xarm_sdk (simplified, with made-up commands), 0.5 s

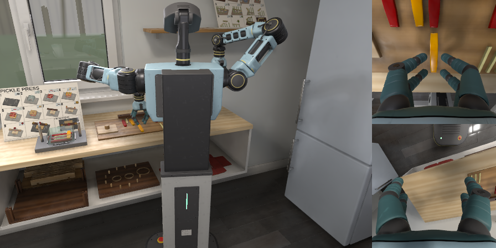R 348 -219 317, 0 0 -100, 0 100 0, 112, tips 19 -66 131, 19 66 131, -19 66 131, -19 -66 131. L 419 226 60, 0 1 -100, 29 -96 -1, 25, tips 19 21 131, 19 -20 131, -19 -21 131, -19 21 131. Base. Camera -1078 95 656, 92 -9 -38, -9 -100 1
right.set_servo_cartesian([347.9, -218.8, 316.8, 179.9, -0.1, -180.0])
right.set_gripper_position(850)
right.move_thumb(18.6, -65.9, 131.1)
right.move_index(18.6, 65.7, 131.2)
right.move_middle(-18.6, 65.7, 131.2)
right.move_ring(-18.6, -65.7, 131.2)
left.set_servo_cartesian([419.0, 225.6, 60.2, -179.7, -0.3, 16.7])
left.set_gripper_position(190)
left.move_thumb(18.5, 20.6, 130.9)
left.move_index(18.6, -20.5, 131.0)
left.move_middle(-18.6, -20.6, 131.1)
left.move_ring(-18.6, 20.7, 131.1)
base.move(0.0, 0.0, 0.0)

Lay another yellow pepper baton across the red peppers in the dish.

left.set_servo_cartesian([419.2, 227.5, 27.3, -180.1, 0.0, 16.2])
left.set_gripper_position(187)
left.move_thumb(18.5, 20.3, 130.9)
left.move_ring(-18.6, 20.5, 131.0)
base.move(-0.1, -0.1, 0.0)
